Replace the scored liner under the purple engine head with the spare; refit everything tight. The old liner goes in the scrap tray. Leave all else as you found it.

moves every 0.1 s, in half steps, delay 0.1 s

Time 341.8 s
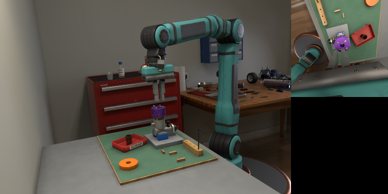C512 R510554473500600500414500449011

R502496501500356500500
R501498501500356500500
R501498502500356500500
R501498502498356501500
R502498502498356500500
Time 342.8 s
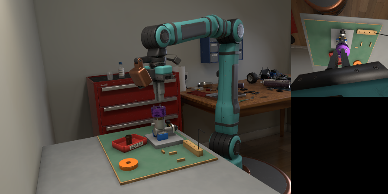C512 R510554473500600500574500433011

R501498502500356500500
R501498502500356500500
R501498502500356500500
R502498502500356500500
R502498500500356500500
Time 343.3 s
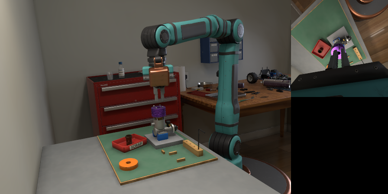C512 R510554473500600500598500519011

R502498501500356500500
R502498501500356500500
R502498501500356500500
R501498502500360500500
R501498502500364500500
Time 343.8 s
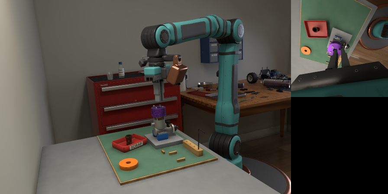C512 R510554473500600500543500590011

R501498502500376500500
R502498502500392500500
R502498502500406500500
R502498502500416502500
R501498502499434502500
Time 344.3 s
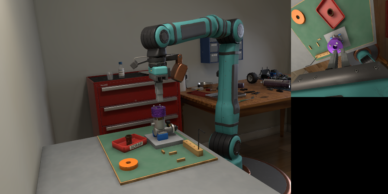C512 R510554473500600500470501595011

R502498501500458500500
R502498501
hold
hold
hold
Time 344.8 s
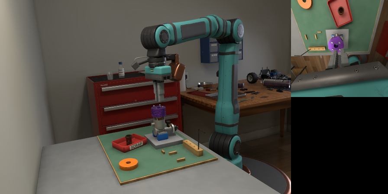C512 R510554473500600500448501585011

R502500501
R502508501
R502516501
R501524503
R501524503
R499518502
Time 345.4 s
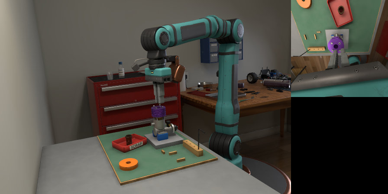C512 R510557473501600500448500585011

hold
hold
R502500501
R502498501499500502489
hold
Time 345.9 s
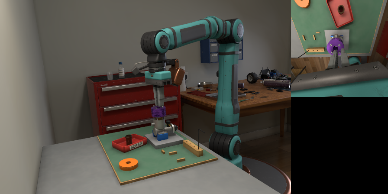C512 R510559473500600500448501585011

hold
hold
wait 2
R502498501500546500500
R503498502500592500500
R503498502500634500500
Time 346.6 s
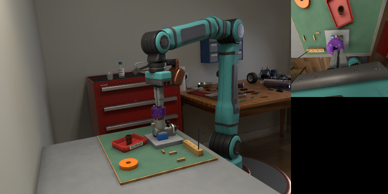C512 R510559473500600499456500590006

R504498501500650500500
R504498501500656498500
R504498500500660498500
R504498499498660498500
R504498498498660501500
